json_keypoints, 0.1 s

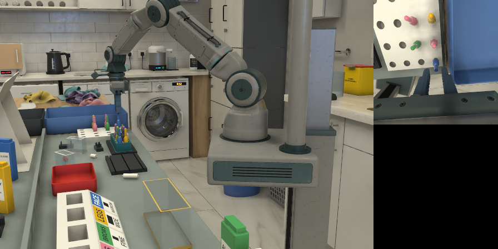R 571 -308 97, 0 -1 -100, 40 -92 1, 22. Base. Camera 110 1258 381, 11 -97 -21, -99 -11 -1
{"arm": {"points": [571.2, -306.7, 216.5, 562.5, -288.5, 96.3, 579.6, -327.4, 96.7]}, "base": [0.0, 0.0, 0.000]}

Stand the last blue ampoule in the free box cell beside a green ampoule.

{"arm": {"points": [572.2, -307.3, 206.1, 563.5, -289.0, 85.9, 580.6, -327.9, 86.3]}}
